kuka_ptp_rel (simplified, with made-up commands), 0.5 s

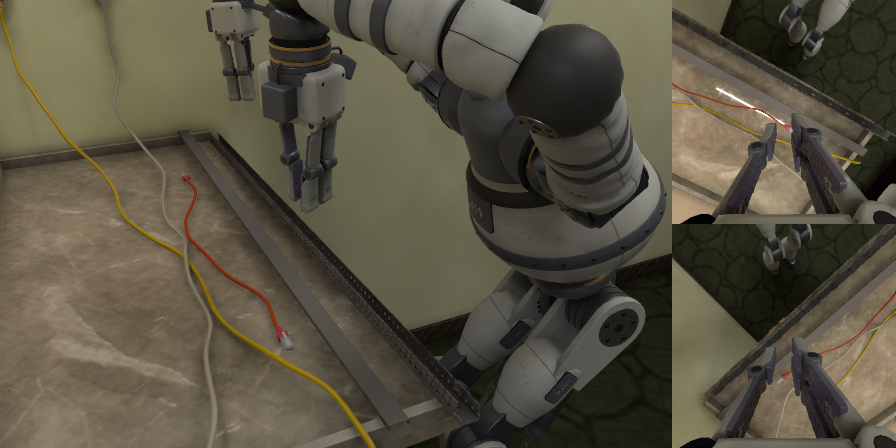R joints 163 43 66 81 -54 -105 67, 428 -258 190, -6 8 -100, 51 86 4, 19. L joints 163 40 71 94 -50 -98 92, 398 180 182, -3 -9 -100, -65 76 -5, 19. Torso joints 354. Camera 510 830 471, -20 -87 -45, -98 22 0

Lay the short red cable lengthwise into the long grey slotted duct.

R: PTP_REL {A1 -6.12, A2 -0.38, A3 -2.09, A4 -9.14, A5 -2.22, A6 3.00, A7 6.19}
L: PTP_REL {A1 -4.25, A2 5.70, A3 0.32, A4 2.99, A5 -3.61, A6 3.10, A7 17.81}
